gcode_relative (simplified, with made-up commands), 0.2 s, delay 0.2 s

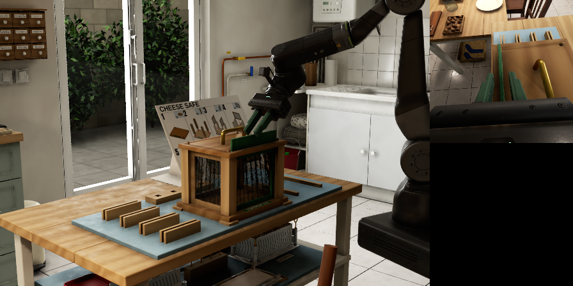R 320 383 248, -23 73 -64, 95 30 0, 26. Base. Camera -988 1237 535, 85 -48 -20, -49 -87 0

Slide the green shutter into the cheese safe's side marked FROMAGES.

G91 G1 X6.6 Y-21.8 Z31.7 A0.0 B0.0 C0.0 S70.1
